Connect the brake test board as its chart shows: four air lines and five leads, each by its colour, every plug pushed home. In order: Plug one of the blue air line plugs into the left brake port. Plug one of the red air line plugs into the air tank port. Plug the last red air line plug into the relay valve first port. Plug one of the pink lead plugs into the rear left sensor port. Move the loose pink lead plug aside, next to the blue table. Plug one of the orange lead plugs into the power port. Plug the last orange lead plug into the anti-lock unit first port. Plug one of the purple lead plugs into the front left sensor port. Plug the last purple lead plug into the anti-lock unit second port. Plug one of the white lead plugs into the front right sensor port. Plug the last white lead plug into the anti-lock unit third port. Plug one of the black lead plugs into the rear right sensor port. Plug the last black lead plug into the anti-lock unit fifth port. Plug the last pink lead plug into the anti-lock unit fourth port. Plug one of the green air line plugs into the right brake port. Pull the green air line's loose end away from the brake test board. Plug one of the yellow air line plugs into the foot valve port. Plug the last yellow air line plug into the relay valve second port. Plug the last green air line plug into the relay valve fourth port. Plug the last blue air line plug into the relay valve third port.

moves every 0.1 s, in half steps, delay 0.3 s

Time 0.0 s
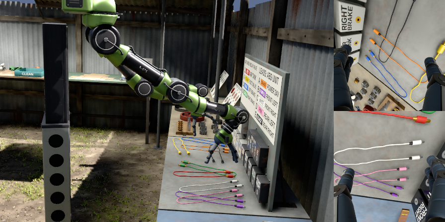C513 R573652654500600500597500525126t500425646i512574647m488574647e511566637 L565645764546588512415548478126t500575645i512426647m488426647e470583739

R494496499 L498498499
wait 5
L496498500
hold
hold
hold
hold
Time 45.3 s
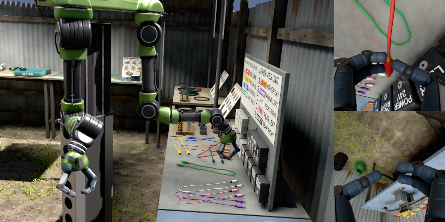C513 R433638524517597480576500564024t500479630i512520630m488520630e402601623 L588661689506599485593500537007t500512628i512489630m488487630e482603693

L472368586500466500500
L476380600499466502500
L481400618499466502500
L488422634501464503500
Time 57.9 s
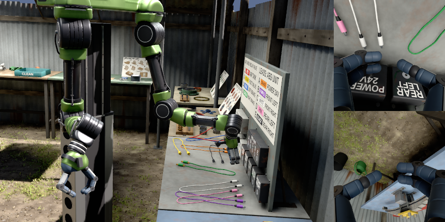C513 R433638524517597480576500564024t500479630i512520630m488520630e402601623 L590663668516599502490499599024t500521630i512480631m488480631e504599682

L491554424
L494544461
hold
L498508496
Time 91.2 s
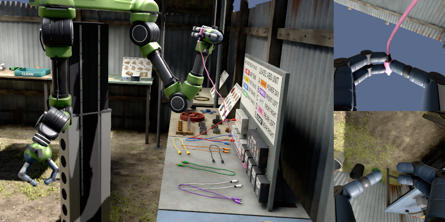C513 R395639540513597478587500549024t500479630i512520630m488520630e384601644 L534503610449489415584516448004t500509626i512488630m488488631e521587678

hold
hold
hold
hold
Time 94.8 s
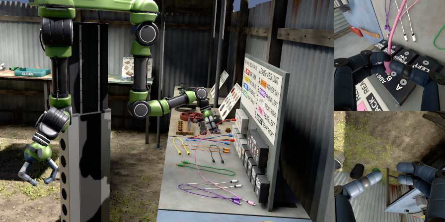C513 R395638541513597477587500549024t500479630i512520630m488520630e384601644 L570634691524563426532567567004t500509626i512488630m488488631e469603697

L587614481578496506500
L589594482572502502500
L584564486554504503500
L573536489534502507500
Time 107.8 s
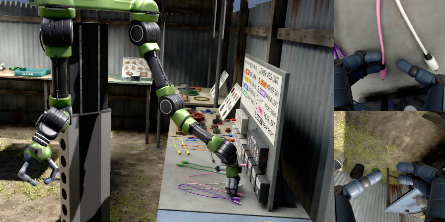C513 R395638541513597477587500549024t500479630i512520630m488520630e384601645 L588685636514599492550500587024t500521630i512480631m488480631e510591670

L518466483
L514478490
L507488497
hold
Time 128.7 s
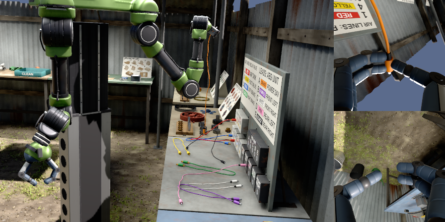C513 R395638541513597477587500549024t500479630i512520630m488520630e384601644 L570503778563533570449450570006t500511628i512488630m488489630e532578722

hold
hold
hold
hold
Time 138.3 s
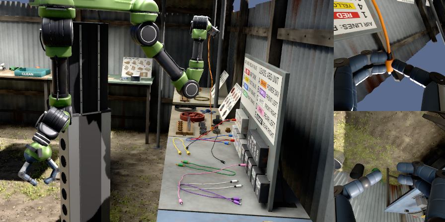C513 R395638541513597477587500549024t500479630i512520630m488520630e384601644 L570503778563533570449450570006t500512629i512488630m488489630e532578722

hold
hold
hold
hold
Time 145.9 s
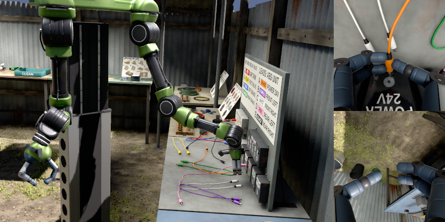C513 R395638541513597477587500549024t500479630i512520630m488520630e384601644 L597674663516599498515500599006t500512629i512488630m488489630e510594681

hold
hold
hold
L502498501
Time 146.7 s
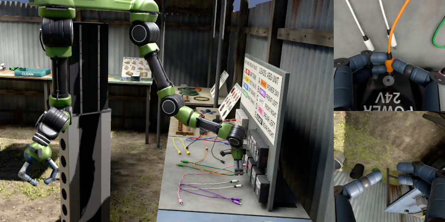C513 R395638540513597477587500549024t500479630i512520630m488520630e384601644 L598674663515599498514500599006t500512629i512488630m488489630e511593681

L517498496501504498500
L522496495
L521498497
L519498500
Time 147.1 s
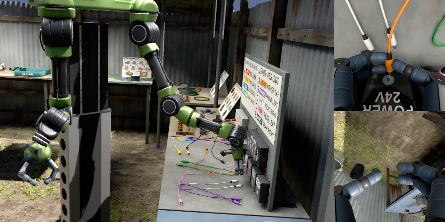C513 R395638541513597477587500549024t500479630i512520630m488520630e384601644 L599673663516599498515500599006t500512629i512488630m488489630e512593681

L519498500
L516496501
L517496499
L519496500
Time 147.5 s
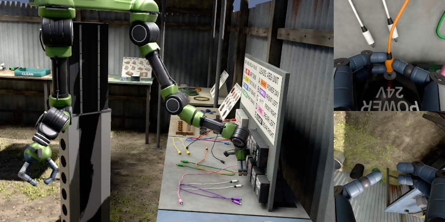C513 R395638540513597477587500549024t500479630i512520630m488520630e384601644 L603673662516599498516500599006t500512629i512488630m488489630e516590679

L523496500
L524494499
L526494500499500497500
L522494499
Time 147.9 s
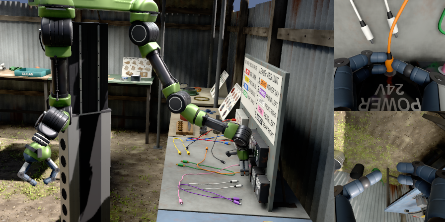C513 R395638541513597477587500549024t500479630i512520630m488520630e384601644 L605673662515599498516500599006t500512629i512488629m488489630e519588678

L519492500
L519494500t500483486i500513493m500514492
L517498499
L512498500
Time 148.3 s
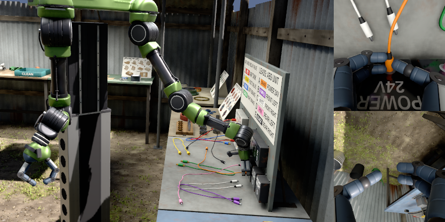C513 R394639540513597477587500549024t500479630i512520630m488520630e384601644 L606673662515599498516499599006t500512629i512488629m488489630e521587677

L504498500
L500496500
L496496500
hold
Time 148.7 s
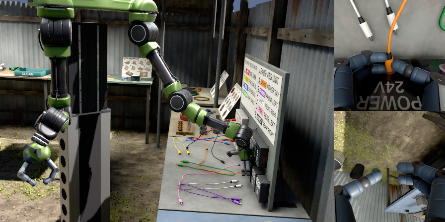C513 R394639540513597477587500549024t500479630i512520630m488520630e384601644 L606673662516599498516500599005t500511627i512488629m488489630e521587677

hold
Lt500485489
hold
Lt500486491i500513493m500513492
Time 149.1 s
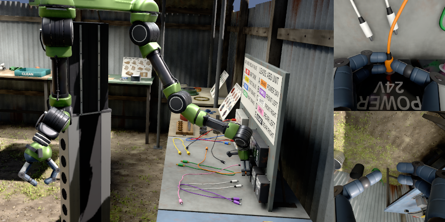C513 R395638540513597477587500549024t500479630i512520630m488520630e384601644 L606673662516599498516500599005t500510627i512488630m488489630e520588678

Lm500514491
Lt500492496i500507497m500507496
Lt500500499i500501500m500501500
Lt500501500i500499500m500499500
Lt500502500i500498500m500497500
Lt500503499i500496499m500496499
Lt500506500i500493500m500492500
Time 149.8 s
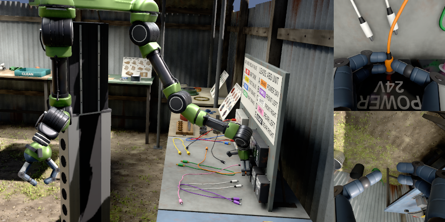C513 R395638541513597477587500549024t500479630i512520630m488520630e384601644 L606673662516599498516500599007t500512627i512487631m488489631e520588678

Lt500508501
Lt500506502i500496500
Li500499500
Lt500501501
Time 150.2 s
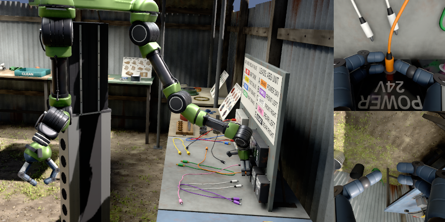C513 R395638541513597477587500549024t500479630i512520630m488520630e384601644 L606673662516599498516500599017t500517627i512482630m488483630e520588678

L486490503
L467474503
L441456508498506499500
L417438512499518497500
L401428519499530494500
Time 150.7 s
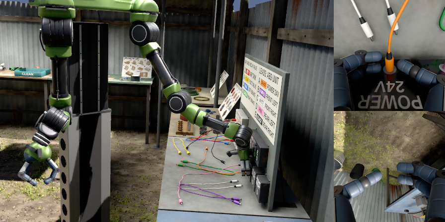C513 R395638541513597477587500549024t500479630i512520630m488520630e384601644 L606673662516599498516500599024t500521629i512480630m488480631e519588678

L391422524499538494500
L384420527497540493500
L381418529497542493500
L379418528497544493500
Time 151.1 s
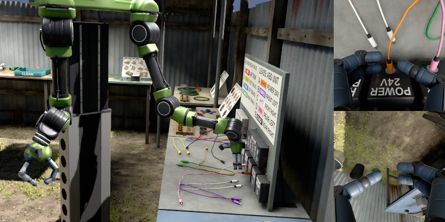C513 R395638541513597477587500549024t500479630i512520631m488520630e384601645 L594664664518598496524500597024t500521629i512480630m488480631e502597684

L379418531497544493500
L391426529497540493500
L410440524496532495500
L438458516498522496500
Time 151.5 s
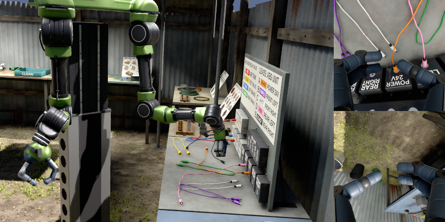C513 R395638541513597477587500549024t500479630i512520630m488520630e384601644 L575650668520597490547500588024t500521629i512480630m488480631e478603695

L468478511498512499500
hold
hold
hold
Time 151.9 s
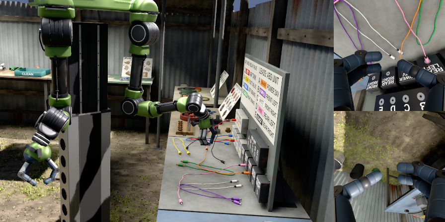C513 R395638541513597477587500549024t500479630i512520630m488520630e384601644 L559639672520597484563500577024t500521629i512480630m488480631e460602704

hold
hold
hold
hold
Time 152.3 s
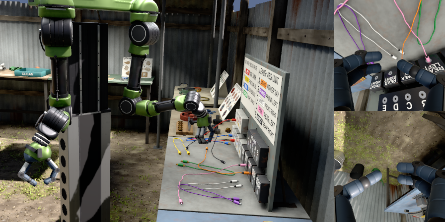C513 R395639540513597477587500549024t500479630i512520630m488520630e384601644 L557639673520597483565500576024t500521629i512480630m488480631e458601705

L499500502
hold
hold
B500501502
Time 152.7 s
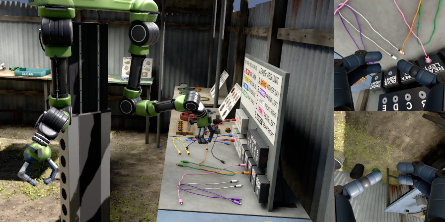C513 R395639540513597477587500549024t500479630i512520630m488520630e384601644 L557639673520597483565500576024t500521629i512480630m488480631e458601705

B501504508
B503509517
B505514527
B506518537
B507522545
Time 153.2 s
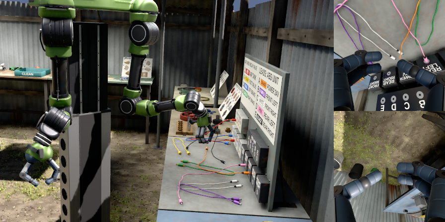C513 R397639540513597478586500550024t500479630i512520630m488520630e385601644 L558638675520596483564500577024t500521629i512480630m488480631e458601705

L502502504 B508526552
B508530559
B509533566
B510535571
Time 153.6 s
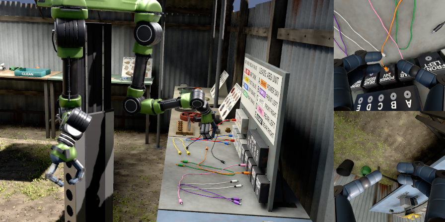C513 R422639542516597479580500560024t500479630i512520630m488520630e395601644 L566639695522597486555500584024t500521629i512480630m488480631e463601712

B510537575
B510540578
B511541581
B511541582
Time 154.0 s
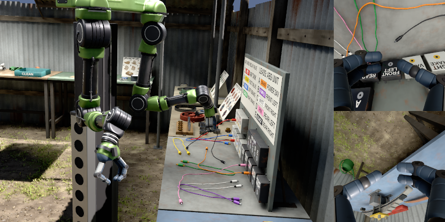C513 R463639552520597483566500575024t500479630i512520630m488520630e415601646 L573639731524597491537500593024t500521629i512480630m488480631e468601726

B511541582
B511541581
B510540579
B510538576
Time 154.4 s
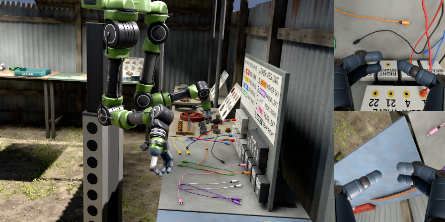C513 R508639575523597488546500589024t500479630i512520630m488520630e439601655 L572639775526597497513500599024t500521629i512480630m488480631e471601745

B510535572
B509533567
B508530560
B508526553
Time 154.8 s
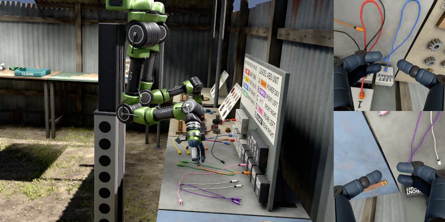C513 R545638607525597494525500597024t500479630i512520630m488520630e459601669 L561639816526597503490500599024t500521629i512480630m488480631e469601764

B507522545
B506519537
B504514529
B503509520
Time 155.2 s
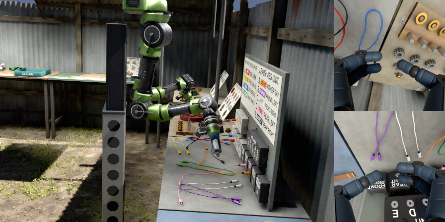C513 R567638636526597498507500600024t500479630i512520630m488520630e473601682 L546639845525597507473500596024t500521629i512480630m488480631e465601778

B502505510
hold
hold
hold
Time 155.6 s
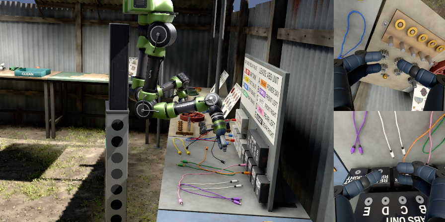C513 R575638650526597500500500600024t500479630i512520630m488520630e479601690 L538639856525597509465500594024t500521629i512480630m488480631e462601784

hold
hold
R499500506500498500500
R498504527500492500500
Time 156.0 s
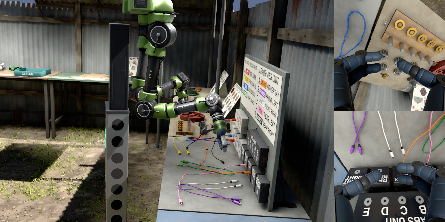C513 R575639650526597500500500600024t500479630i512520630m488520630e479601690 L538639856524597509465500594024t500521629i512480630m488480631e462601785

R497512554499482502500
R495520591499472502500
R495528619501462503500
R494532640501456503500
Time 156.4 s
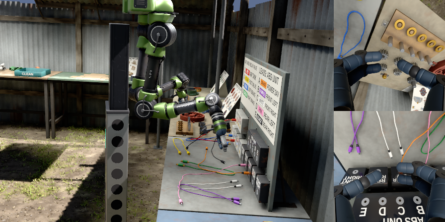C513 R575639652526597501497500600024t500479630i512520630m488520630e479601690 L538639856524597509465500594024t500521629i512480630m488480631e462601785

R494534647501454503500
R493534651501452503500
R496534651501452503500
R496534651501452503500
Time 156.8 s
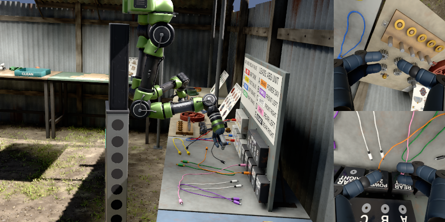C513 R575644672523597505475501597024t500479630i512520630m488520630e472600687 L538639856524597509465500594024t500521629i512480630m488480631e462601785

R497536653501452503500
R495536652501452503500
R495534652501452503500
R497534653499452502500
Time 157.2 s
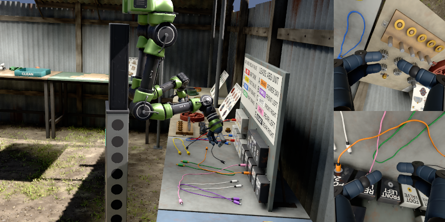C513 R574650698519598510450501586024t500479630i512520631m488520630e473600679 L538639856524597509465500594024t500521629i512480630m488480631e462601785

R496534655499452502500
R496534655499452502500
R495534652501452503500
R496534651499454502500
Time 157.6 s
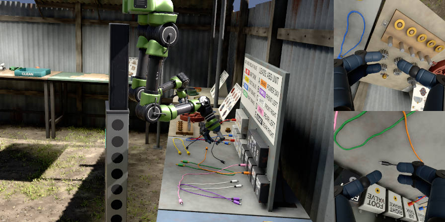C513 R574656724514598513428501569024t500479630i512520631m488520630e482601677 L538639856524597509465500594024t500521629i512480630m488480631e462601785

R497534646499454502500
R495534641499456502500
R496536632499458502500
R496538620499462502500
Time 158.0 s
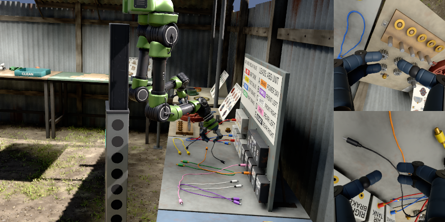C513 R573662750509598515412501547024t500479630i512520631m488520630e493603684 L538639856524597509465500594024t500521629i512480630m488480631e462601785

R497542604499466502500
R496546578500474500500
R497548550500482500500
R497536524
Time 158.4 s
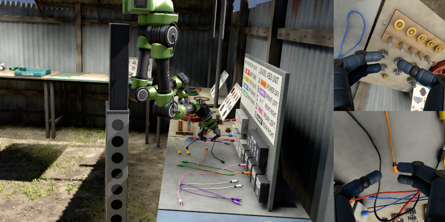C513 R573669772504599515403501524024t500479630i512520631m488520630e503602697 L538639856524597509465500594024t500521629i512480630m488480631e462601785

R497518508
hold
hold
hold
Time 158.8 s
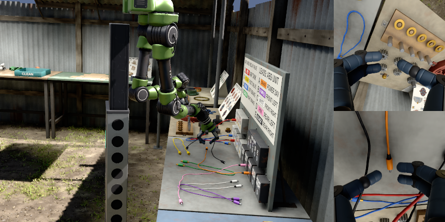C513 R572676781502599514401500514024t500479630i512520631m488520630e508600705 L538639856524597509465500594024t500521629i512480630m488480631e462601785

hold
hold
R499498497
R500498496
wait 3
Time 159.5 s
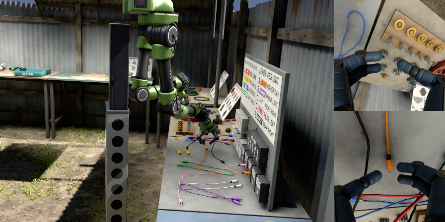C513 R573677781503599515401500514024t500479630i512520631m488520630e508600705 L538639856524597509465500594024t500521629i512480630m488480631e462601785

R498518499503496499500
R497538501503494499500
R497554501502492501500
R499552502
